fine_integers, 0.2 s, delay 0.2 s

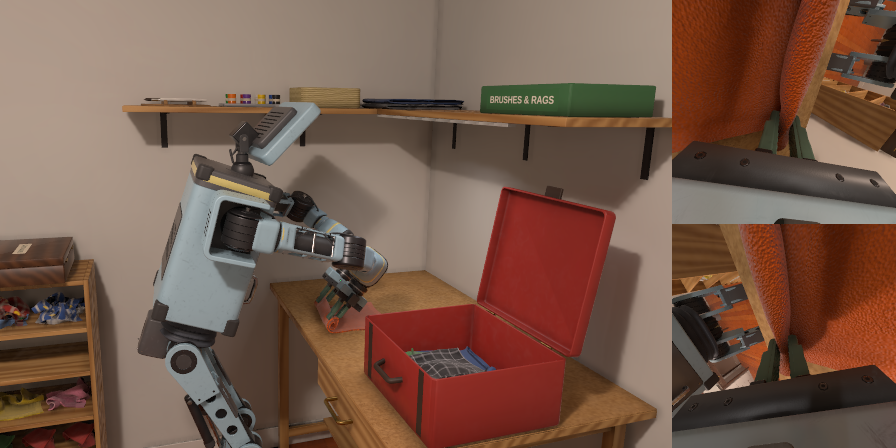R 377 30 38, -65 0 -76, 76 -1 -65, 13. L 386 210 35, -64 0 -77, -77 0 64, 15. Base. Camera -142 -1782 767, 27 94 -21, 96 -28 2
37728,3005,3804,-18274,-18067,6722,1346,38627,20997,3471,18130,-18172,-6573,1474,0,0,0

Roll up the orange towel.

38938,3052,3376,-17313,-17116,7803,1271,39911,20956,3066,17242,-17226,-7718,1342,-4,1,-1
